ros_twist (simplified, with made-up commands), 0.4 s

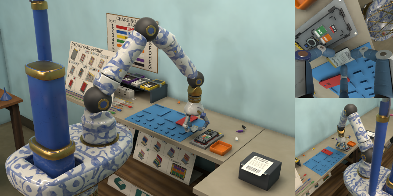R 472 -185 38, 0 0 -100, -50 86 0, 40, tips 0 -31 132, 22 13 131, -24 14 132. Base. Camera -786 -1014 838, 69 61 -39, 66 -75 0

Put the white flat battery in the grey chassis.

twist: {linear: {x: -0.001, y: -0.139, z: -0.013}, angular: {x: 0.00, y: 0.00, z: 0.00}}
gripper: {position: 0.025}
thumb: {thumb_x: 0.000, thumb_y: 0.000, thumb_z: 0.000}
index: {index_x: 0.000, index_y: 0.000, index_z: 0.000}
middle: {middle_x: 0.000, middle_y: 0.000, middle_z: 0.000}
cmd_vel: {linear: {x: 0.000, y: 0.000}, angular: {z: 0.000}}
